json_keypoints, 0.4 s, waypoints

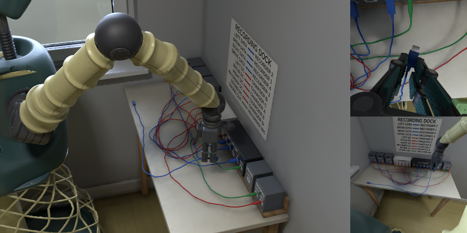R 637 -393 886, -1 0 -100, -48 -88 1, 15. Base. Camera 76 -1418 1904, 31 75 -59, 92 -38 0
{"arm": {"points": [638.3, -392.6, 1005.9, 645.6, -377.5, 885.8, 629.1, -408.1, 886.0]}, "base": [0.0, 0.0, 0.000]}

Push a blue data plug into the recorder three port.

{"arm": {"points": [690.2, -350.5, 993.6, 693.0, -337.2, 873.6, 686.8, -364.1, 873.6]}}
